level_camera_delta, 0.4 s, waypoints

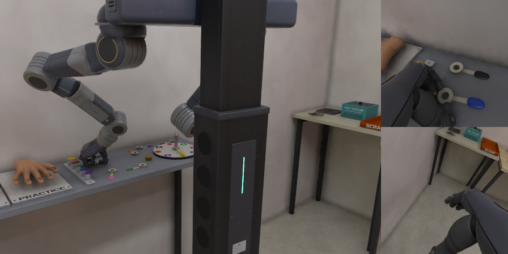R 250 380 1452, -22 94 26, 77 0 64, 96, tips 15 -12 123, 21 106 124, 4 106 125, -13 107 122, -28 104 102. L -367 493 1267, 0 94 33, 100 0 -1, 14, tips 17 -25 106, 18 -65 108, 6 -44 72, -10 -40 65, -21 -39 58. Base. Camera 1213, 0 26 97, 100 -1 0

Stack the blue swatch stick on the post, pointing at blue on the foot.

R500500500500500500500 L505480505500500501486t500497499i501506498m500500496r500500496l501500496 B500500500
